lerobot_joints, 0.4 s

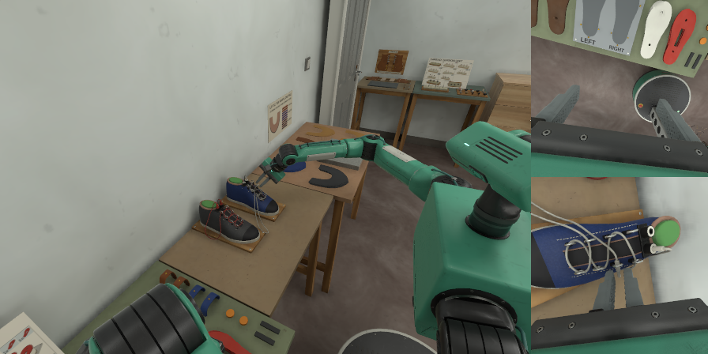R joints 86 53 -86 88 68 -57 -44, 770 -336 114, 61 9 -79, 79 -11 60, 13. L joints 165 70 -138 94 113 -112 19, 455 532 368, 0 0 -100, 0 -100 0, 110. Torso joints 533. Base. Camera 314 599 817, 35 -76 -54, -91 -41 -2
{"right_j1.pos": 86.0, "right_j2.pos": 52.5, "right_j3.pos": -86.0, "right_j4.pos": 88.4, "right_j5.pos": 68.0, "right_j6.pos": -57.3, "right_j7.pos": -44.0, "right_grip.pos": 12, "left_j1.pos": 164.6, "left_j2.pos": 70.3, "left_j3.pos": -138.5, "left_j4.pos": 94.3, "left_j5.pos": 112.5, "left_j6.pos": -112.1, "left_j7.pos": 18.5, "left_grip.pos": 100, "t1.pos": 533.1, "forward.pos": 0.0, "left.pos": 0.0, "turn_left.pos": 0.0}

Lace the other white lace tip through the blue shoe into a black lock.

{"right_j1.pos": 84.6, "right_j2.pos": 52.3, "right_j3.pos": -85.4, "right_j4.pos": 86.9, "right_j5.pos": 69.5, "right_j6.pos": -54.6, "right_j7.pos": -45.6, "right_grip.pos": 12, "left_j1.pos": 164.6, "left_j2.pos": 70.3, "left_j3.pos": -138.5, "left_j4.pos": 94.3, "left_j5.pos": 112.5, "left_j6.pos": -112.1, "left_j7.pos": 18.5, "left_grip.pos": 100, "t1.pos": 533.1, "forward.pos": 0.0, "left.pos": -0.2, "turn_left.pos": 0.0}
